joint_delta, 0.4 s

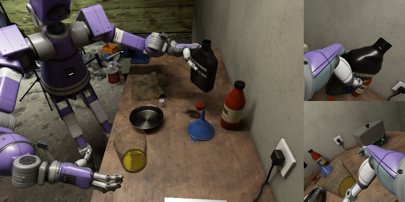R joints 82 37 -47 61 -64 53 -173, 654 -131 133, -14 88 -45, 99 16 0, 96, tips 16 -32 111, 21 125 112, 4 125 113, -13 126 109. L joints 58 53 -16 117 4 -84 120, 600 389 257, 88 -8 -47, -16 -98 -12, 51, tips 14 -12 124, 21 -77 126, 4 -77 125, -13 -77 121. Torso joints 441. Camera 1058 -225 706, -61 45 -65, 63 77 -6

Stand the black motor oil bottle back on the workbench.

R500500500501500499501500t500500500i500500500m500500500r500500500 L474466529454417479590486t501468493i499519496m500511497r500503500
